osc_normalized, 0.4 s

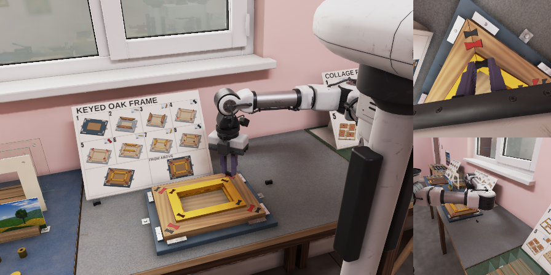R 638 182 79, 0 -1 -100, -68 -73 1, 21. Base. Camera -177 466 613, 87 -23 -44, -28 -96 -5

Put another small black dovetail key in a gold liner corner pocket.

[0.004, 0.073, -0.021, 0.007, -0.004, -0.035, 1.00, 0.000, 0.000, 0.000]
